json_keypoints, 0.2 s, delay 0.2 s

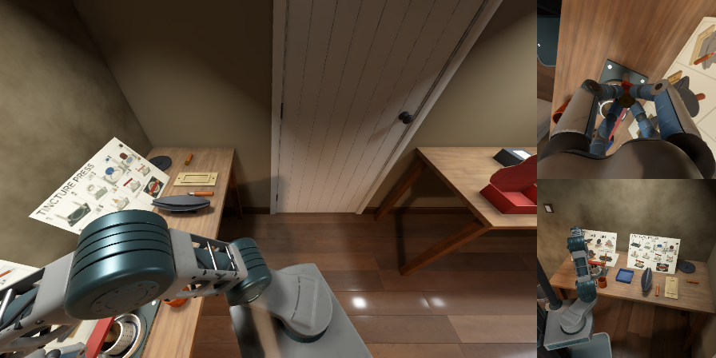R 149 534 146, 0 1 -100, 71 70 1, 21, tips 0 -20 157, 20 0 157, 0 21 157, -21 0 157. Base. Camera 13 129 715, 63 -30 -72, -42 -91 0
{"arm": {"points": [149.2, 532.4, 266.2, 134.3, 519.2, 146.1, 163.8, 548.2, 146.4], "thumb": [0.0, -19.5, 157.1], "index": [19.9, 0.0, 157.0], "middle": [0.0, 20.8, 157.5], "ring": [-20.6, 0.0, 156.8]}, "base": [0.0, 0.0, 0.000]}

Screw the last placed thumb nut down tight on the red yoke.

{"arm": {"points": [151.7, 532.1, 268.0, 137.4, 534.7, 148.1, 164.0, 532.1, 147.9], "thumb": [0.0, 1.1, 146.0], "index": [-8.1, 0.0, 139.8], "middle": [0.0, -8.4, 139.2], "ring": [6.9, 0.0, 139.8]}, "base": [0.1, 0.0, -0.001]}
